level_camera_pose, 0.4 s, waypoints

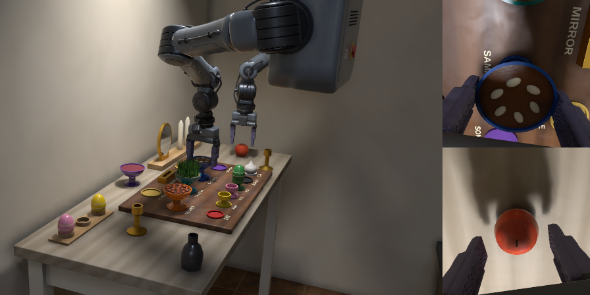R 124 570 1934, 0 100 0, 98 0 -18, 71. L -28 551 1613, 0 100 0, -90 0 43, 83. Base. Camera 634, 2 30 95, 100 -7 0
R531642733500600500598500482071 L493638653500600500410500543083 B500500500

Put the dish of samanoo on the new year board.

R531652733500600500598500482071 L493640653500600500410500543078
